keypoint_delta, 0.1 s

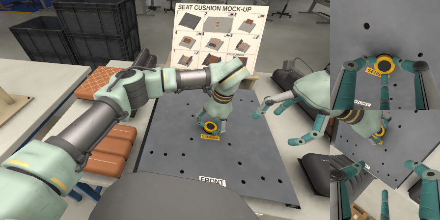R 299 309 254, -29 96 5, 94 29 -15, 100, tips 0 -58 146, 50 29 147, -50 29 147. L 181 465 362, 0 100 2, 68 -2 74, 43, tips 0 28 146, 26 -15 146, -25 -15 146. Base. Head 9 46. Camera 521, 0 72 69, 100 0 0

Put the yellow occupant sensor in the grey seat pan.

R500500500505502499496499500t500500500i500499499m500500500 L499505500490501489510501511t500488495i484509493m516508494 B500500500
